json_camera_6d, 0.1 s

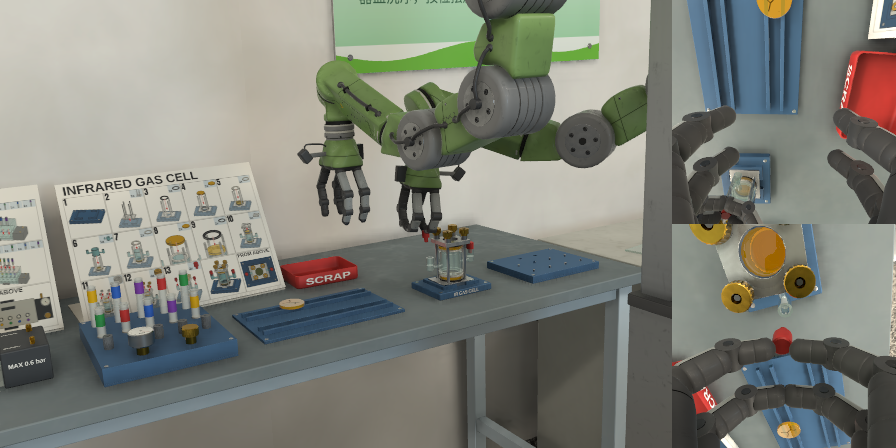R 162 18 1450, -6 98 18, 24 19 -95, 9, tips 20 -13 131, 18 12 131, -18 6 129, -18 -6 129. L 15 -23 1448, 5 97 22, -45 -17 88, 74, tips 19 45 146, 18 -45 147, -18 -45 146, -18 45 146. Base. Camera 467, -5 -98 -21
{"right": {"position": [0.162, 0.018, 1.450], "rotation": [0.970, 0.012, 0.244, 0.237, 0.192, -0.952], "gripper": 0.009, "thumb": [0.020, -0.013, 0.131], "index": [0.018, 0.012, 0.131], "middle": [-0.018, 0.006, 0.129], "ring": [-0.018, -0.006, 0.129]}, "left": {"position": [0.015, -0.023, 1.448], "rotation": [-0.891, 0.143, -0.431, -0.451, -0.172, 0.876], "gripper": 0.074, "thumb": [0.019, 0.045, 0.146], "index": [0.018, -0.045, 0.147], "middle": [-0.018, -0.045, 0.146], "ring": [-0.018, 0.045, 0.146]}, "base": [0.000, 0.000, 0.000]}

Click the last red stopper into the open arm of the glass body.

{"right": {"position": [0.164, 0.036, 1.456], "rotation": [0.970, 0.022, 0.243, 0.234, 0.195, -0.953], "gripper": 0.000, "thumb": [0.019, 0.001, 0.122], "index": [0.018, -0.009, 0.117], "middle": [-0.018, -0.011, 0.118], "ring": [-0.018, 0.011, 0.118]}, "left": {"position": [0.016, -0.023, 1.449], "rotation": [-0.891, 0.142, -0.431, -0.451, -0.172, 0.876], "gripper": 0.074, "thumb": [0.019, 0.045, 0.146], "index": [0.018, -0.045, 0.147], "middle": [-0.018, -0.045, 0.146], "ring": [-0.018, 0.046, 0.146]}, "base": [0.000, 0.000, 0.000]}
